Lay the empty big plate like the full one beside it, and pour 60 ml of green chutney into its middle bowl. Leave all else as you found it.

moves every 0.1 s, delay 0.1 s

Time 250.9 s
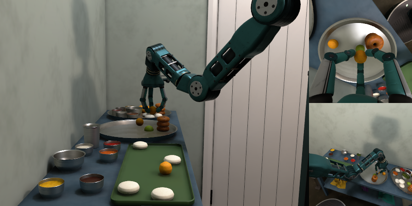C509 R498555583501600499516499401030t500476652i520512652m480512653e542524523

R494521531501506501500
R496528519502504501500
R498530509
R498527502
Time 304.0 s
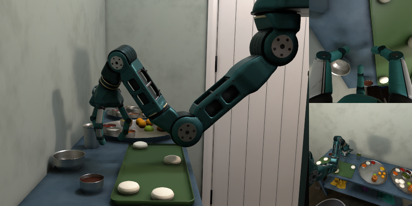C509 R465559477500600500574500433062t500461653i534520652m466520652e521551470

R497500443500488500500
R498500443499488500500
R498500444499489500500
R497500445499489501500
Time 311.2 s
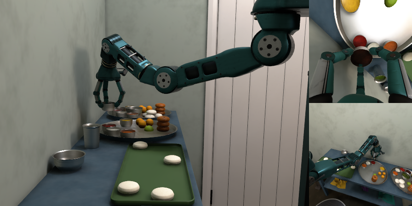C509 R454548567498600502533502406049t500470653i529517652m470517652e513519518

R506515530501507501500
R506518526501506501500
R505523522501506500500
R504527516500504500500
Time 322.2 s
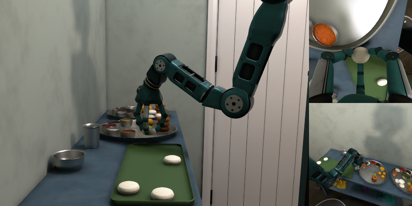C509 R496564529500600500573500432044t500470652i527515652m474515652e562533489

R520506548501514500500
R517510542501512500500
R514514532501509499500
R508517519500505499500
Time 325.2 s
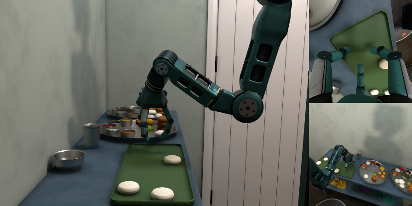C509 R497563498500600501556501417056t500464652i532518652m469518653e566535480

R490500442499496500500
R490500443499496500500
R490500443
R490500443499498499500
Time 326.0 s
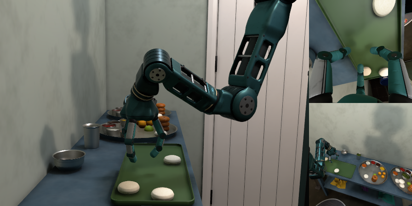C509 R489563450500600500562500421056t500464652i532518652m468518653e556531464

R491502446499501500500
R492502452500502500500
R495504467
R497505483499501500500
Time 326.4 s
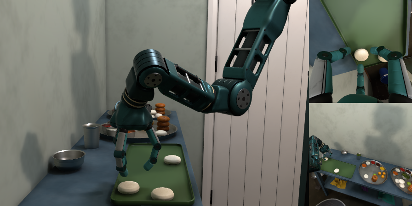C509 R486564428500600501560501420056t500464652i532518652m468518653e548525453

R499504493
R499501497
hold
hold
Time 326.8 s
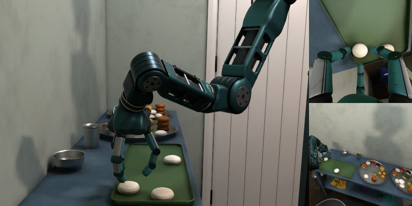C509 R485565425500600500560500420056t500464652i532518652m468518653e547523450

R499505499t500497500i503502500m497502500
R499510498
R499514498500499500500
R500516498t500499500
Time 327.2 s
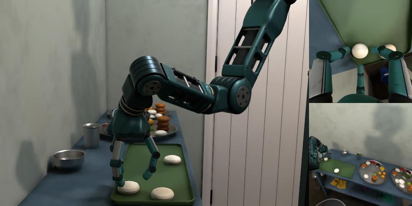C509 R485568425500600500560500420062t500461652i534520652m466520653e547523450

R500514499
R500510500
hold
hold
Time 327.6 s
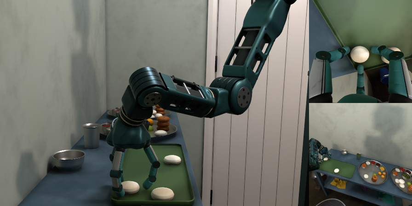C509 R485573424500600500561500421063t500460652i535520652m466520653e548524450

hold
R500500500
Rt500503500i498499500m503498499
Rt500505500i496498500m505497499
Rt500505500i496498500m505497500
Rt500505500i496498500m504498500
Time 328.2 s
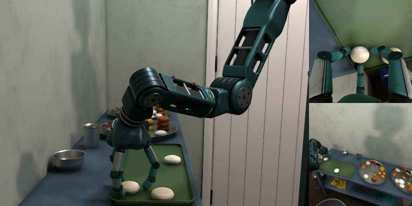C509 R485573424500600500561500420056t500464652i532519652m469518652e548524450

Rt500505500i496498500m504498500
Rt500505500i496498500m504498500
Rt500505500i496498500m504498500
Rt500501500i499499500m501499500
Rt500504498i495497498m505497498
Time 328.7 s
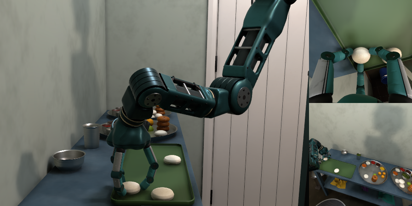C509 R485573424500600500561500420046t500470653i529516653m473516653e548524450

Rt500505498i493496497m507496497
Rt500506498i492495497m508496497
Ri493496498
R500499500m507496498
R500496500
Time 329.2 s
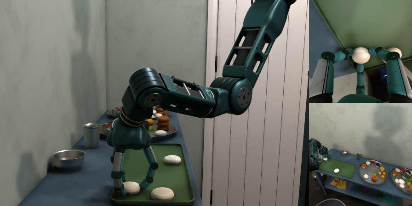C509 R485573424500600500561500420044t500470652i527516652m474515652e548524450

R500491501
R500485505500501500500
R501481511500502500500
R502482522500505500500
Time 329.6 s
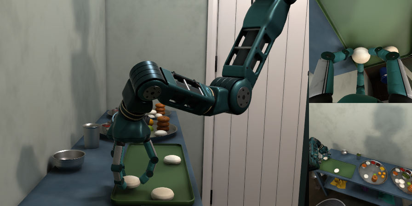C509 R485568426500600500560500420044t500470652i527516652m474515652e547524450

R502485533500507500500
R503489545500510500500
R503492552500512500500
R504495556501513499500
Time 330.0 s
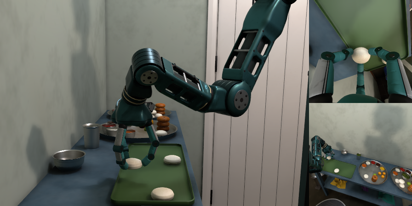C509 R486563441499600499550500413044t500470652i527516652m474515652e548526456

R503497556501513499500
R503499555501514500500
R504500555500515500500
R504500556500516500500
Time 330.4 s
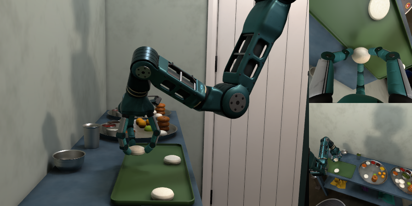C509 R487561464500600500532500405044t500470652i527516652m474515652e551529466

R503500557501516500500
R503500556501515500500
R503500555501515500500
R504500555501515500500
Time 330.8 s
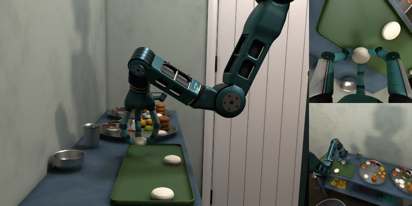C509 R489562487500600499510499401044t500470652i527516652m474515652e551530474

R503500556501515500500
R503500556500515500500
R503500556500515500500
R504500556501514500500
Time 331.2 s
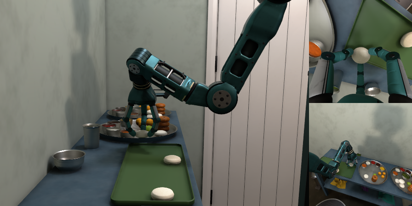C509 R490562511500600499488499401044t500470652i527516652m474515652e549529482

R503500556501513500500
R503500556501513500500
R504501555501512500500
R504504554501511500500
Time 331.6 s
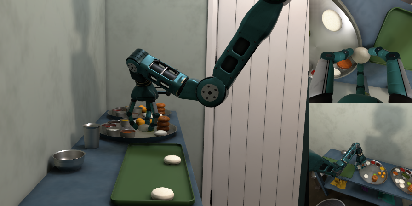C509 R492562534500600499469499405044t500470652i527516652m474515652e545526493

R503507552501510500500
R502511545501509500500
R502515536500507500500
R502517523500504500500
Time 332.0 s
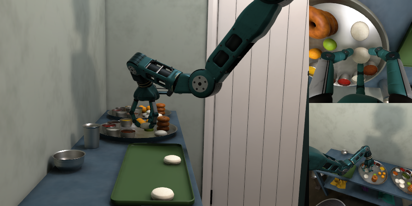C509 R493566554500600499456500410044t500470652i527516652m474515652e541521504

R501518512501502500500
R500515504
R500510501
R500505499
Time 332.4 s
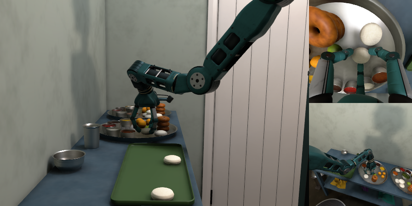C509 R493572560500600500454500411044t500470652i527516652m474515652e540518507

hold
hold
Rt500503499i497498499m503498499
R499499500t500499500i500500501m501500500
Ri501500500m499500500
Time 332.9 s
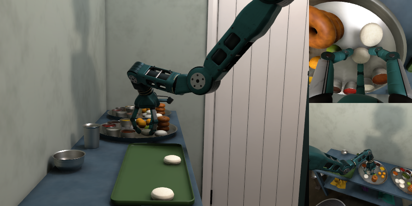C509 R493573559500600500454500411045t500470652i528516652m474515652e540519507

R499498499t500498500i501501500m499501500
Rt500498500i502501499m498501500
R500497500t500497500i503501500m497502500
R500492499t500494500i504503500m495503500
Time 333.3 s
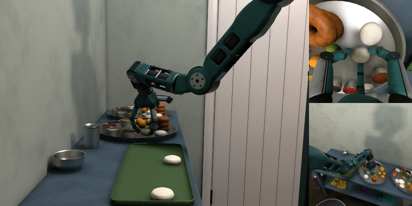C509 R493572559500600500454500411049t500468652i530517652m472516652e540519507

R501485497500498500500
R503483487500493500500m497502500
R506484476500488500500
R508487468500484500500
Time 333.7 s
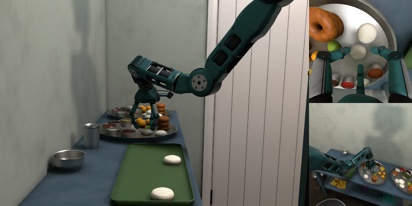C509 R494567556500600500460500409059t500462652i533519652m467519652e541520506

R509491464500482500500
R509495463500481500500
R509497463499480500500
R509498465499480500500
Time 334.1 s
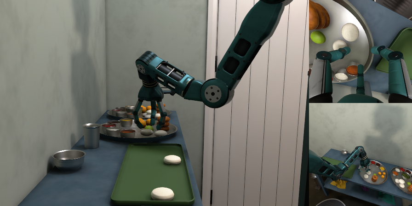C509 R497563541499600501485501401060t500462652i533519652m467519652e549527496

R508499465500481499500
R508500466500481499500
R508500466499480500500
R508500467499480500500
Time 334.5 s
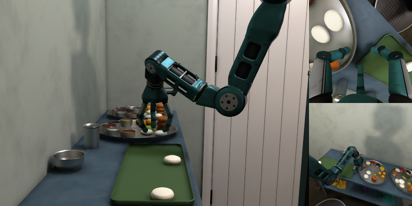C509 R501563526500600501513501401060t500462652i533519652m467519652e558532488

R508500468500481500500
R508500469500481500500
R507500469499481500500
R507500470499481500500
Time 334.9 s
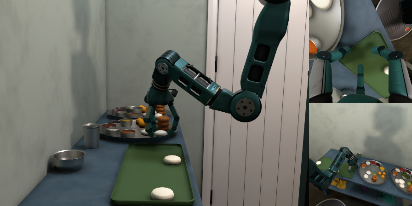C509 R504563513500600501541501409060t500462652i533519652m467519652e567535482

R507501470499480500500
R507501470500480500500
R507500471500481500500
R507500472499481500500
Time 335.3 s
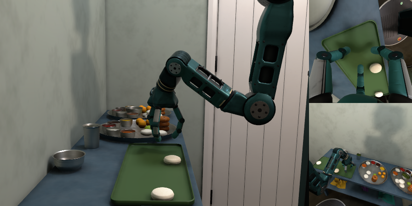C509 R507563500500600501565501424060t500462652i533519652m467519652e575536479

R507501473499481500500
R507501473500481500500
R506501473500480500500
R506501473499480500500
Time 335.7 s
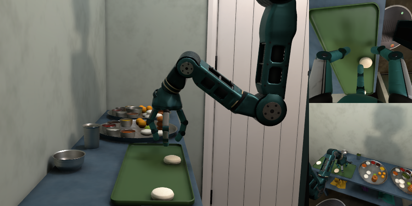C509 R510563489500600501583501444060t500462652i533519652m467519652e582537478

R506501474499481500500
R506502476499482500500
R506503479500484500500
R504503486500489500500
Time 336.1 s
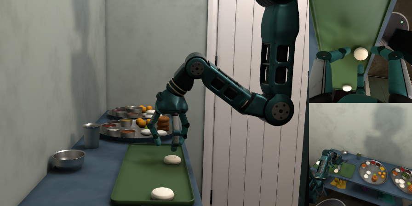C509 R513564478500600500595500469060t500462652i533519652m467519652e587537478

R502504493499493500500
R500504497499497500500
R500503498
hold
